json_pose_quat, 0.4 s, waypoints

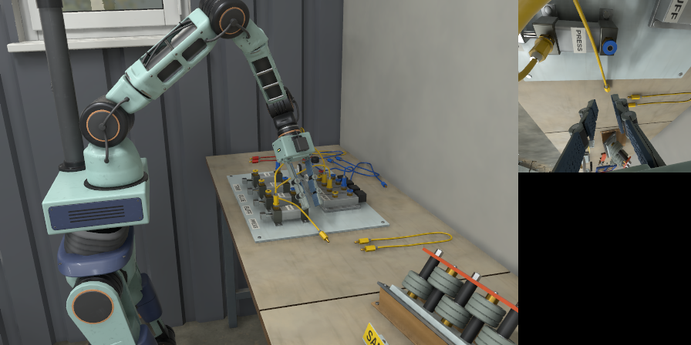R 524 15 951, 16 -51 -84, 95 31 -1, 28. Base. Camera 152 -1129 1454, 19 92 -33, 98 -21 -3
{"arm": {"position": [0.524, 0.015, 0.951], "rotation": [0.223, 0.565, 0.777, -0.167], "gripper": 0.028}, "base": [0.000, 0.000, 0.000]}

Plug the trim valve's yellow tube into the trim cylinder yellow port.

{"arm": {"position": [0.544, -0.028, 0.880], "rotation": [0.225, 0.564, 0.776, -0.170]}}
